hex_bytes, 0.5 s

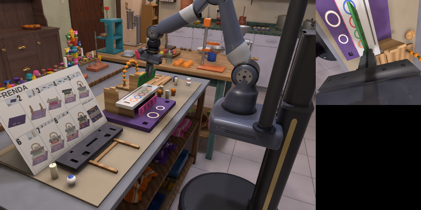R -36 407 1203, -14 99 3, -90 -14 42, 3. Base. Camera 595, 2 44 90, 100 -4 0

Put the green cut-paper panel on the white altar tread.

BC893B8D8761834807FFF800800800
